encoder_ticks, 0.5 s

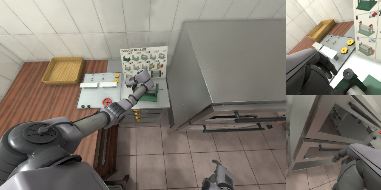R joints -15 6 125 4 -74 4, 390 -290 218, 0 0 -100, 100 0 0, 62, tips 15 -6 124, 25 99 125, 5 44 74, -11 40 66, -27 37 59. L joints 30 7 50 -28 -93 111, 509 448 145, 0 0 -100, 40 -92 0, 34, tips 16 -23 124, 23 -72 126, 5 -72 125, -11 -40 66, -27 -38 60. Torso joints 746. Base. Head 43 63. Camera 206 43 939, 33 31 -89, 68 -73 0
1882,2115,3475,2090,1209,2089,62,15,-6,124,25,99,125,5,44,74,-11,40,66,-27,37,59,2389,2131,2616,1726,991,3308,34,16,-23,124,23,-72,126,5,-72,125,-11,-40,66,-27,-38,60,746,0,0,2048,2539,2764

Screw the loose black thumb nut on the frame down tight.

1883,2115,3475,2090,1209,2089,63,15,-6,124,25,98,125,5,44,74,-11,40,66,-27,38,59,2354,2107,2679,1709,958,3310,35,16,-22,124,23,-72,126,5,-71,125,-11,-40,66,-27,-38,60,746,0,0,2048,2539,2764
